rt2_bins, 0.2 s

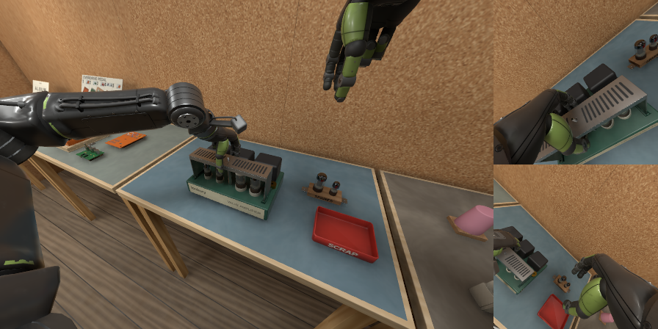R 420 -50 388, 0 0 -100, 100 0 0, 53, tips 15 13 124, 24 81 126, 6 81 125, -10 40 66, -21 39 60. L 486 174 153, 1 -1 -100, -98 18 -1, 62, tips 15 -8 125, 24 -85 125, 6 -85 125, -10 -41 66, -22 -39 60. Camera 106 22 445, 78 19 -60, 24 -97 0

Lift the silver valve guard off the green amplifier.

0 128 128 128 128 128 128 132 128 130 128 128 125 128 128 125 128 128 128 128 128 128 128 128 128 128 128 128 128 108 128 126 128 128 131 128 128 131 128 128 128 128 128 128 128
